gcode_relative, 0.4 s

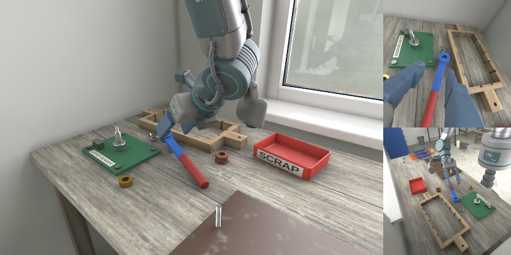R 702 -51 93, 46 56 -69, 77 -63 -1, 48. Camera 226 -277 333, 84 36 -42, 38 -92 -3

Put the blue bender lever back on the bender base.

G91 G1 X0.1 Y1.1 Z-40.6 A0.0 B0.0 C0.0 S36.0
